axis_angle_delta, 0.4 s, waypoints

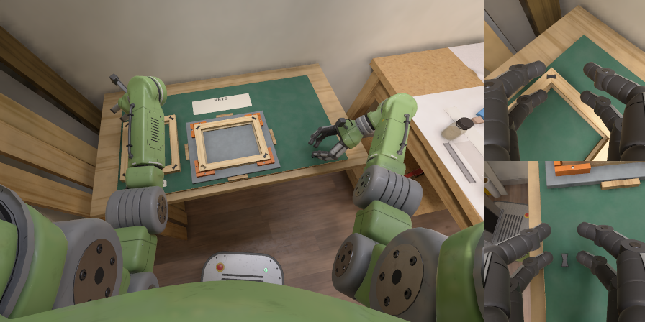R 512 -238 72, -12 69 -71, 98 17 0, 27, tips 18 -21 147, 18 22 147, -18 22 147, -18 -22 147. L 605 427 144, 38 63 -68, 85 -53 -1, 40, tips 18 28 147, 18 -28 147, -18 -28 147, -18 28 147. Base. Head 3 62. Camera 98 3 737, 47 3 -88, 5 -100 0

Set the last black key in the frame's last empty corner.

right position: 0.0 0.1 -3.1; rotation: 0.24 -0.20 -0.95 0.1; gripper: 2.0; thumb: 0.0 0.3 0.0; index: 0.0 -0.3 0.0; middle: 0.0 -0.3 0.0; ring: 0.0 0.4 0.0
left position: 0.0 0.0 0.0; gripper: 3.9; thumb: 0.0 0.0 0.0; index: 0.0 0.0 0.0; middle: 0.0 0.0 0.0; ring: 0.0 0.0 0.0
base: 0.0 0.0 0.0
